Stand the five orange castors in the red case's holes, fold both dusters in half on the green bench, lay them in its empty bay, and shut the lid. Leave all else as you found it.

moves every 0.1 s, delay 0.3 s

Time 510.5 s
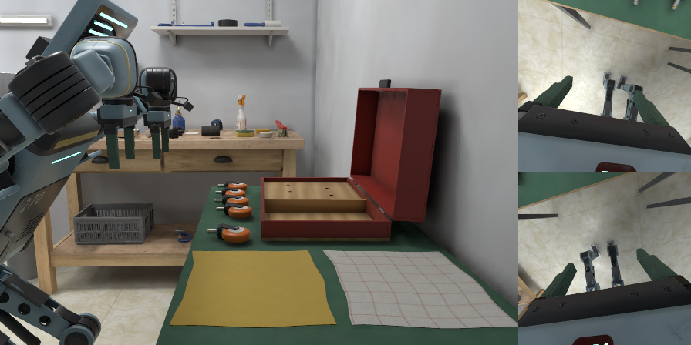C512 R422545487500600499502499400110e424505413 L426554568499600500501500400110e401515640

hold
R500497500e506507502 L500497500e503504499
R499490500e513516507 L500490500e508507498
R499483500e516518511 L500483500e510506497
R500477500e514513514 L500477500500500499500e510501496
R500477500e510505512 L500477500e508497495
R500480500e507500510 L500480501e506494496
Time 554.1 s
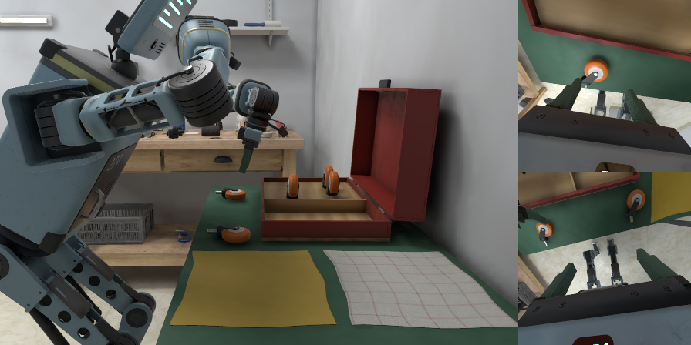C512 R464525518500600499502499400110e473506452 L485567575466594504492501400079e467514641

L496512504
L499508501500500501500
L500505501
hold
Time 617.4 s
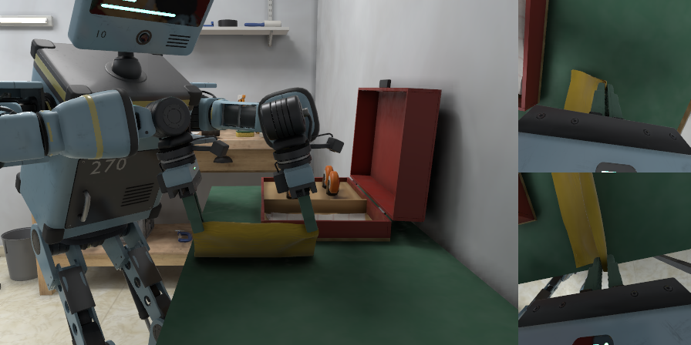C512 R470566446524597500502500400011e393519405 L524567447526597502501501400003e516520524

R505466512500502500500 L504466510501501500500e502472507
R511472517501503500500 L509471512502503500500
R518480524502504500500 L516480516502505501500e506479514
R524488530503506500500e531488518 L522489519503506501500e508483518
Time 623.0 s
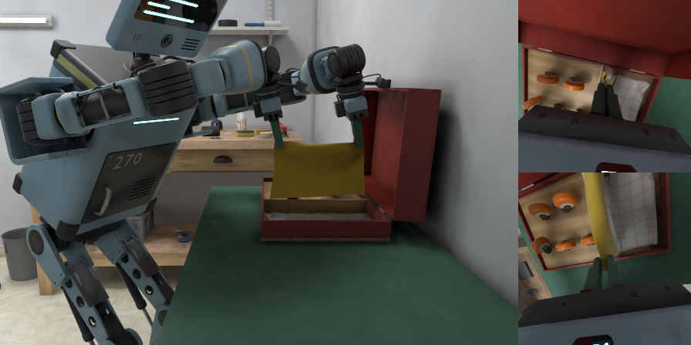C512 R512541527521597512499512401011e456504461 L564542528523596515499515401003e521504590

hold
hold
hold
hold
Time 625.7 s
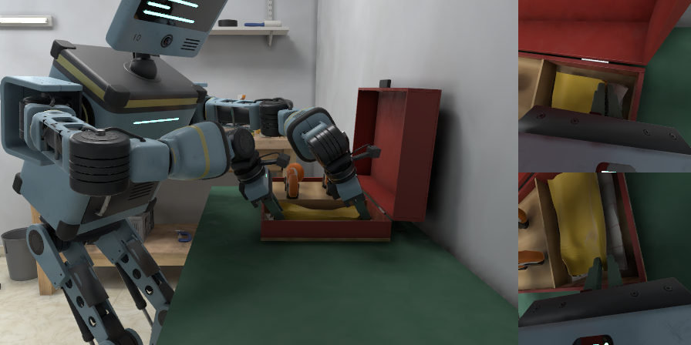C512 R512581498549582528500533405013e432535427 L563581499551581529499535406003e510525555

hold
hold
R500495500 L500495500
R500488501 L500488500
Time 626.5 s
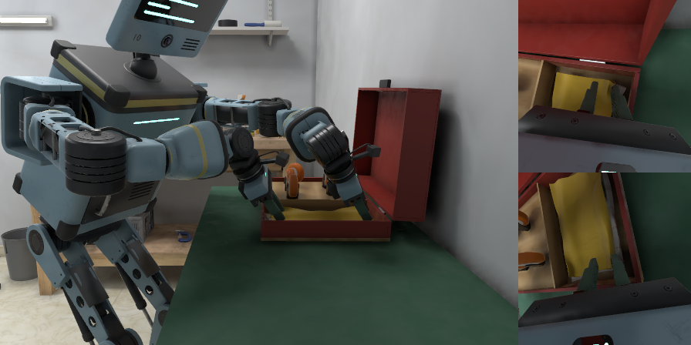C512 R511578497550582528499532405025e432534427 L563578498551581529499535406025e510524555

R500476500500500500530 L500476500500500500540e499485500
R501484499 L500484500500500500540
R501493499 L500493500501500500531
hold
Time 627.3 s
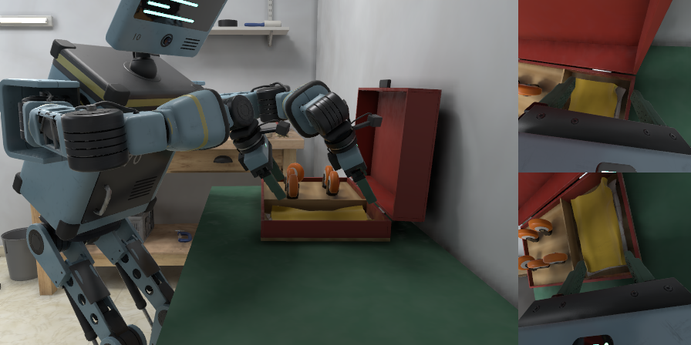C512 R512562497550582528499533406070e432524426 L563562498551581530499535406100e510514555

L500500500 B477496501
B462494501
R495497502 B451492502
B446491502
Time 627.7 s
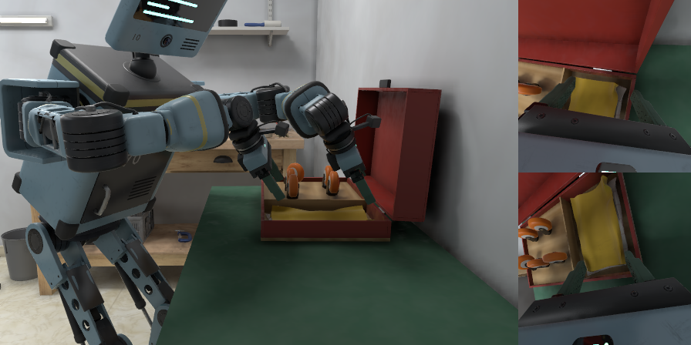C512 R509563498549582528499533406070e428524428 L560563500551581530499535406100e506514557

B448492502
B456493501
B469495501
B485498501
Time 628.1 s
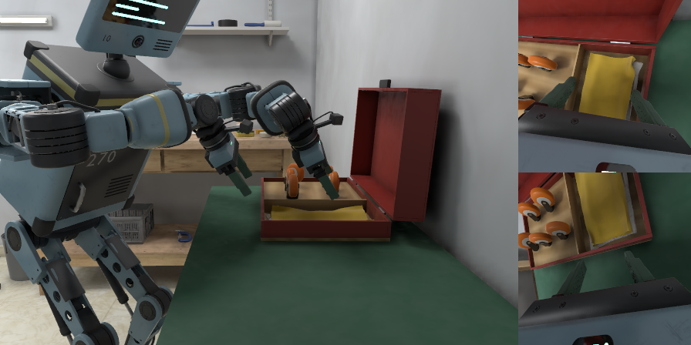C512 R489562506550582528500533406070e413524434 L541562507551581530499535406100e490514563

hold
hold
hold
hold
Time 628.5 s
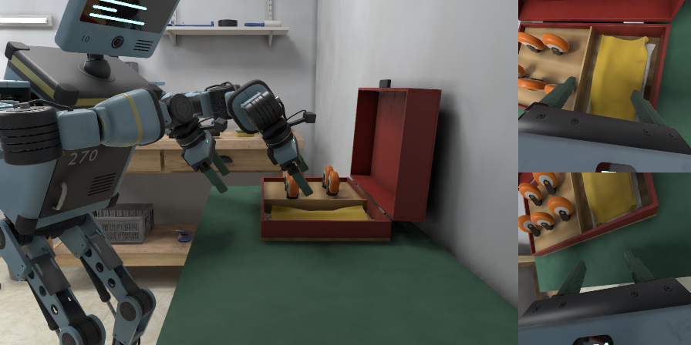C512 R478562511550582528500533405070e400524439 L529562512551581530500535406100e476514568

hold
hold
hold
hold
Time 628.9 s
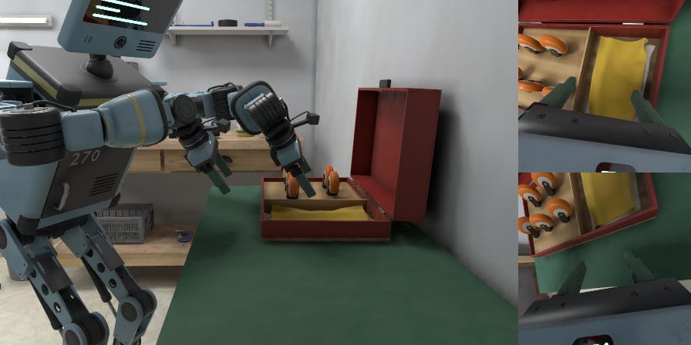C512 R479562510550582529500533406070e400524438 L530562512551581530500535406100e477514568

R494497496500501501500 L503493503499500499500
R488495491499501503500 L506485506498500497500
R480491484499502504500 L511474511497501495500
R472488479499503506500 L515465514496501494500
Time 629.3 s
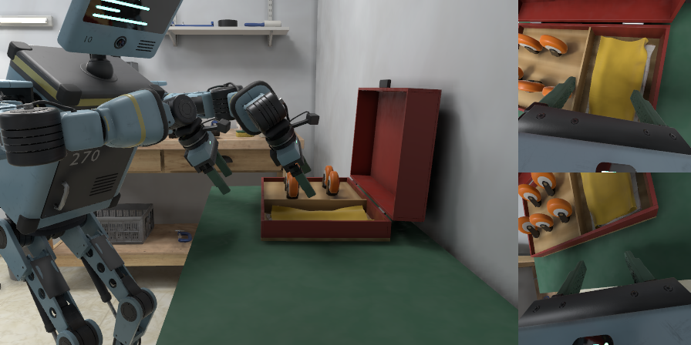C512 R478562510549582528499533406070e400524438 L531561512551581530500535406100e477514569

R465485472498504508500 L519456518495501493500
R459484467498505510500 L522450521495502492500e508473530
R456484465498506510500 L524448523494502490500
R455485465497506510500e462485483 L523449523493501490500
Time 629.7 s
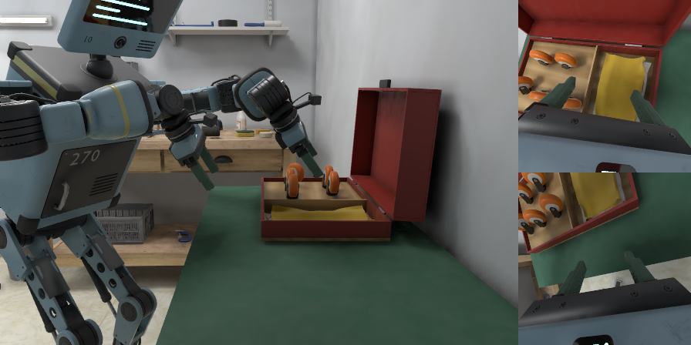C512 R466557501543587524493530405070e391519432 L537547518559577524501529404100e481507578

R455485464497506510500e460485485 L525449523493501490500
R455487464497506510500e460488487 L526449524494502490500
R454489464497506511500 L526451524493502489500
R454489464497506511500 L526451525493502489500
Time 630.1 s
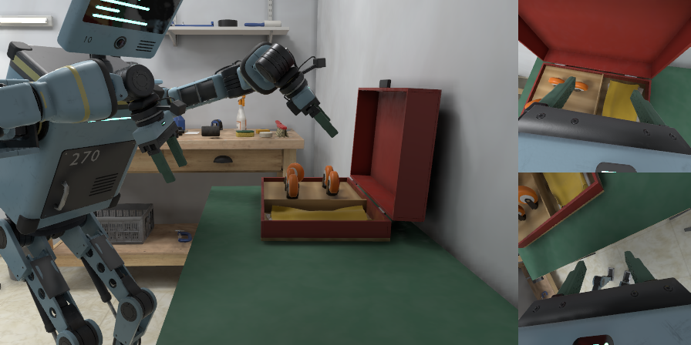C512 R447550485533593518480525405070e374513424 L548524528570570515502519402100e483496592

R454489463496506510500 L526453525493502489500
R454491462496506510500 L526457524493502489500
R454492463496507510500 L522467520494502491500e498491520
R454494463496507510500 L517477516496502493500e499494515
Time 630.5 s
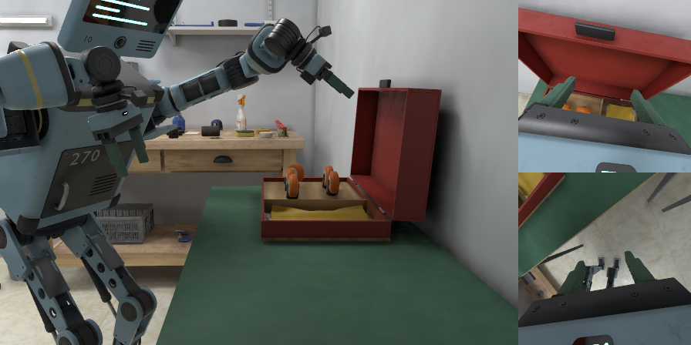C512 R427545470520597511468517407070e356511420 L559502539581559506501509400100e484490604

R455496464495506509500 L509488509498501496500
R458498467496506508500 L504497504498500498500
R466500473497505507500 L502500501499500499500
R475502480497503506500
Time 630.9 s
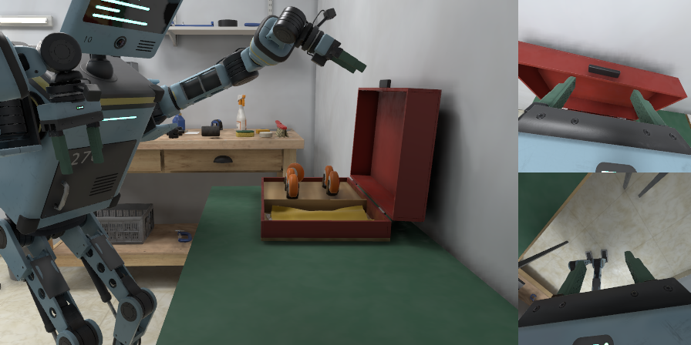C512 R409542456509600505459508409070e343512420 L566492546586551501499503400100e483488610

R486503488498502504500
R494503494 L500500500
hold
hold
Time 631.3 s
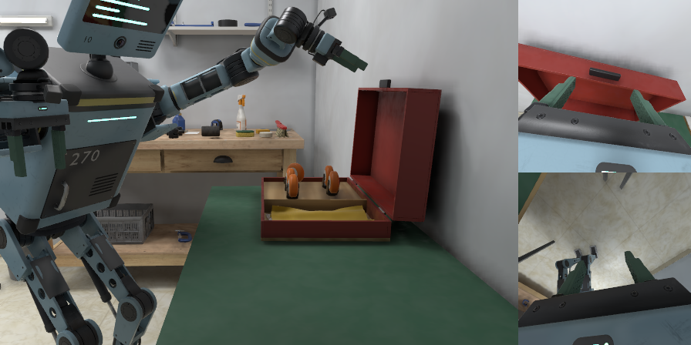C512 R396542446500600500453500412070e329514421 L567492546587550500499501400100e484488611

R500500500
hold
L501501500
L507504500
L515508499
L525514499
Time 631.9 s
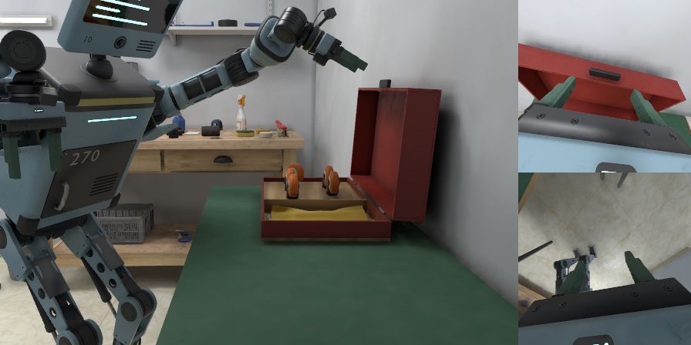C512 R395543445499600500452499412070e328515422 L567492546587550500499501400100e484488611

L531518499
L530517499
L524514500
L515509500
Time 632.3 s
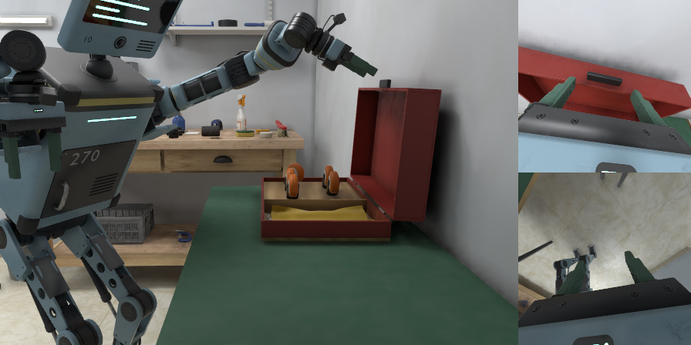C512 R395543445499600500452499412070e328515422 L575496546587550500499501400100e484491607

L509504500
hold
L501501500
hold
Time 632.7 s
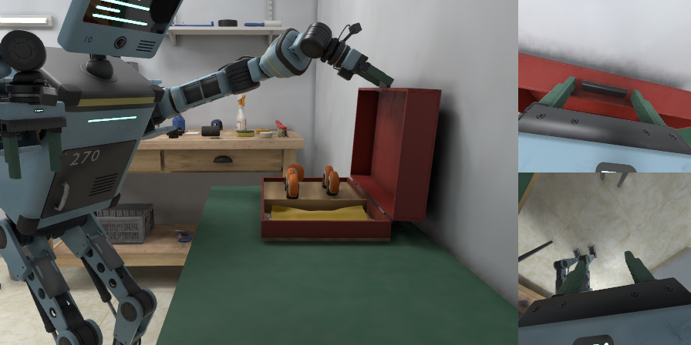C512 R395543445499600500452499412070e328515422 L585501546587550500499502400100e485495599

L500500500500500500463
L500500500
hold
hold
hold
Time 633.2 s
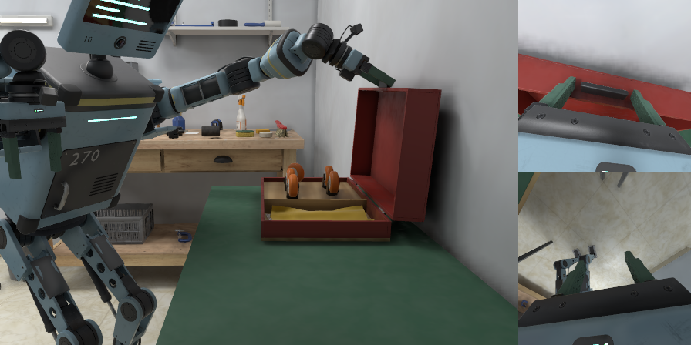C512 R395543445499600500452499412070e328515422 L585502546587549500499502400098e485495599

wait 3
L494500500
L486500500500500502500
L475500501500500504500e501493518
L465501501500499506500e499492523
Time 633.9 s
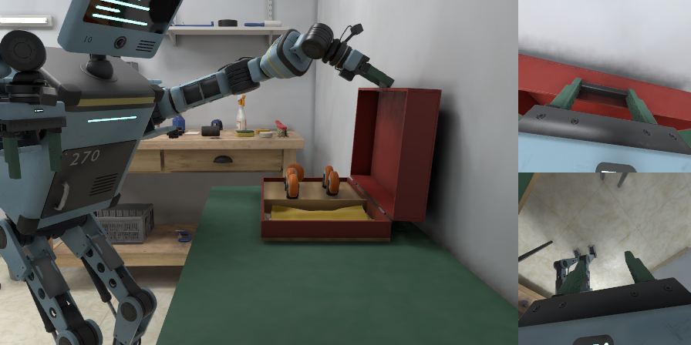C512 R395543445499600500452499412070e328515422 L585502546587549500499502400080e485495600

L457504501500500507500e499491525
L452507501499500508500
L450511501500500509500
L450514501500500509500
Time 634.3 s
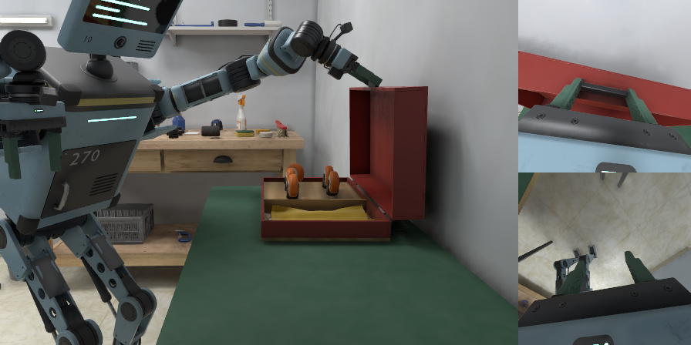C512 R395543445499600500452499412070e328515422 L573502546584554500499502400080e485492610

L452518501500500509500
L452521501500500510500e500502513
L455524501500500509500e500502511
L456527501500500509500e501505509
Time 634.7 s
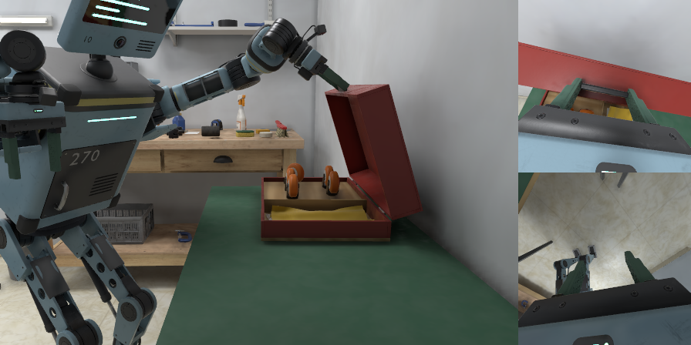C512 R395543445499600500452499412070e328515422 L553505546579561500499502400080e485492617

L458530501500500509500e502507506
L460533501500500509500e503510505
L463536501500500509500e503511504
L466538501500500509500e504514502
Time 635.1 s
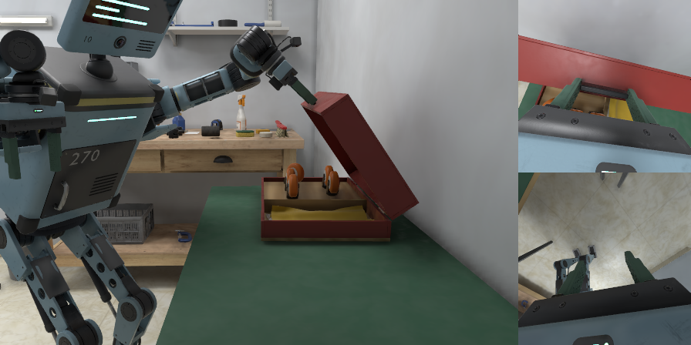C512 R395543445499600500452499412070e328515422 L533516546571570500499501400080e485493621

L469541501500500509500e504514501
L472543501500500508500
L475546501500500508500
L478547501500500508500
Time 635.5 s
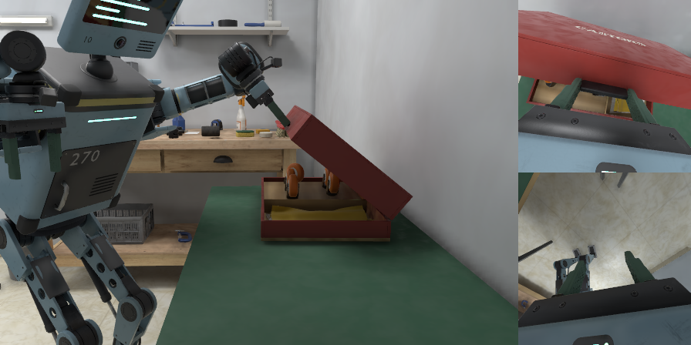C512 R395543445499600500452499412070e328515422 L516531546562578500499501400080e487498623

L482547501500500509500
L486545501500500508500e503519500
L491539501500500507500
L494533501500500506500
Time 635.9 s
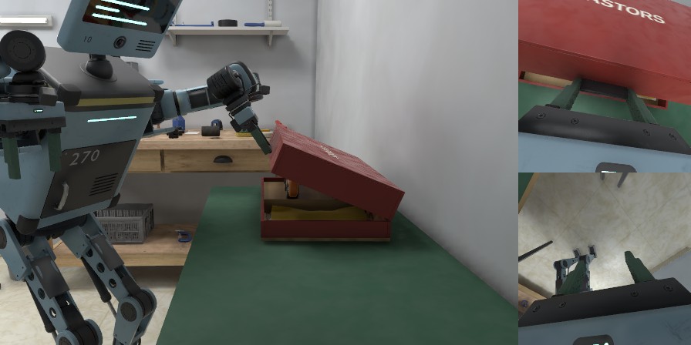C512 R395543445499600500452499412070e328515422 L503553546552585500499501400080e489508622

L496526501500500505500
L498519501
L499512501500500502500
L500509501500500502500
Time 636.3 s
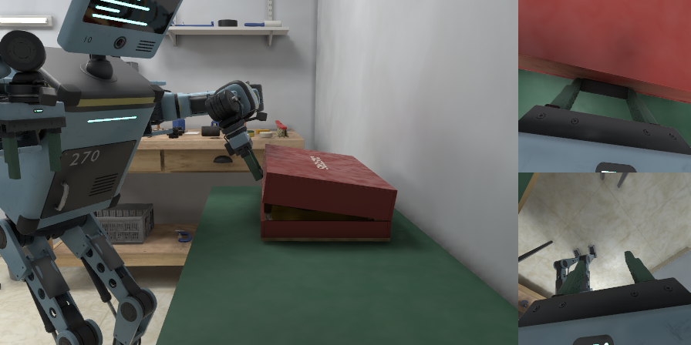C512 R395543445499600500452499412070e328515422 L498569546544590500499501400080e490515622

L500507501
L501505501
L501504501500500502500
L501504501
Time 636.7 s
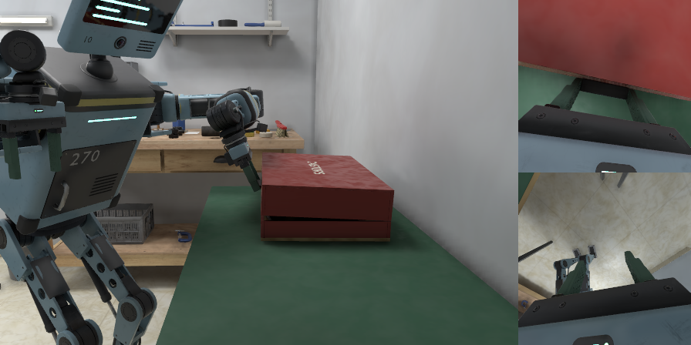C512 R395543445499600500452499412070e328515422 L497574546542591500499501400080e490517622

L501504501
L501504501
L501502501500500501500
L501502501
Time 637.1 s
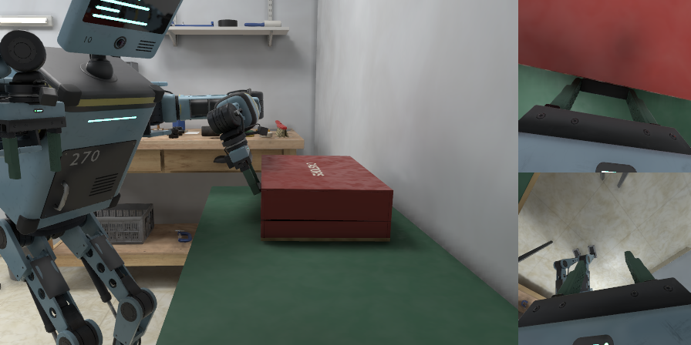C512 R395543445499600500452499412070e328515422 L497576546541591500498501400080e490519622

hold
hold
L500500500500500500500
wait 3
L500500500500500500516
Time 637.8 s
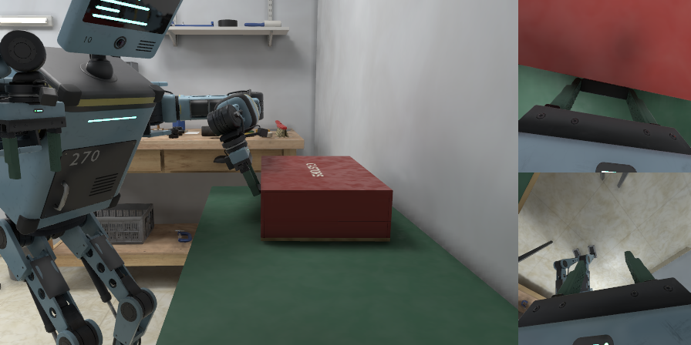C512 R395543445499600500452499412070e328515422 L497576546541591500498501400080e490519622

hold
hold
hold
L501499500
L500496500500500501500
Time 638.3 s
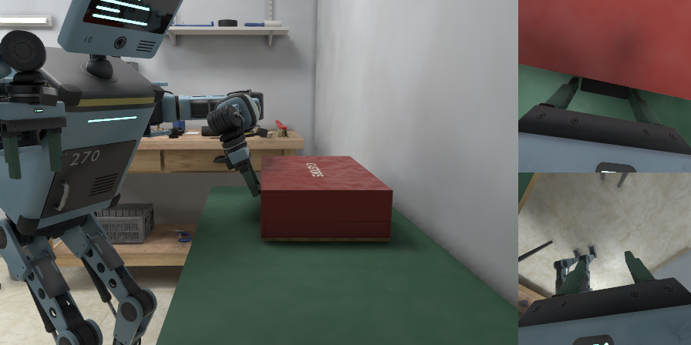C512 R395543445499600500452499412070e328515422 L497576547541591500498501400096e490519622

L498490500
L495482500
L493474500500500501500
L492466500500500502500
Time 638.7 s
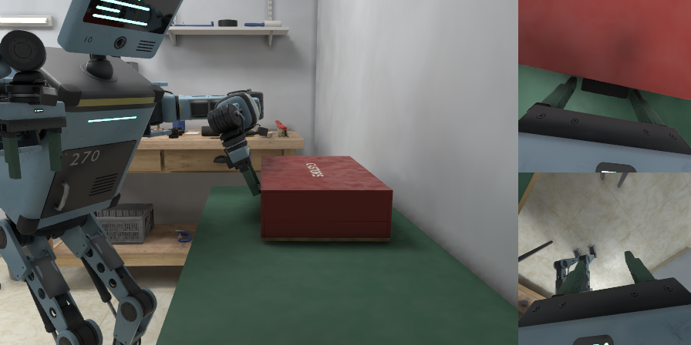C512 R395543445499600500452499412070e328515422 L497574547540591500499501400096e490518622

Re499500500 L494460499500500504500e498479500
Re499500500 L497456500500500506500e497477500
L499454500500500507500e497479501
L500454500500500508500e496478499
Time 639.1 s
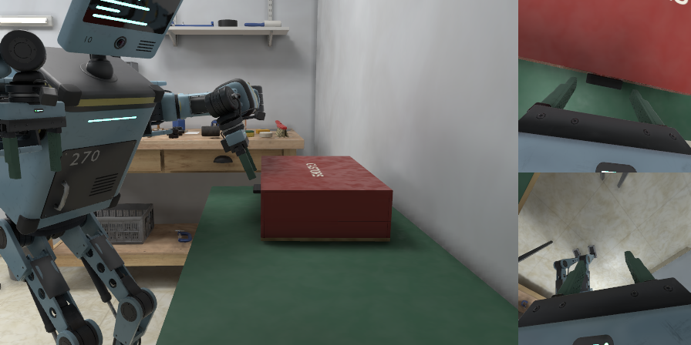C512 R395543445499600500452499412070e328515422 L494562547538592500499501400096e490514622

L501457500500500508500e494473499
L501463500500500507500e493473499
L500469500500500505500
L500479500500500504500
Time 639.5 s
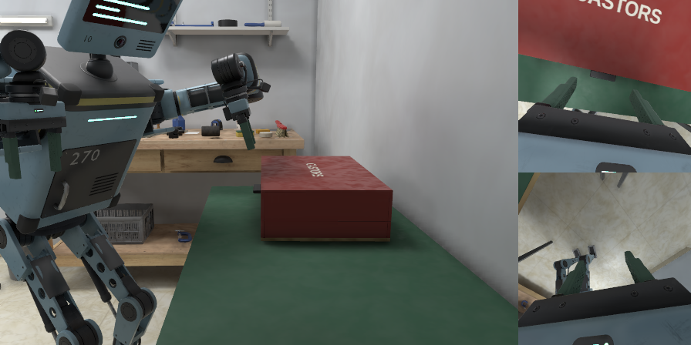C512 R395543445499600500452499412070e328515422 L494542546528596500499500400096e488504622

L501488500e497491498
L501495500e497491499
Le499497500
hold
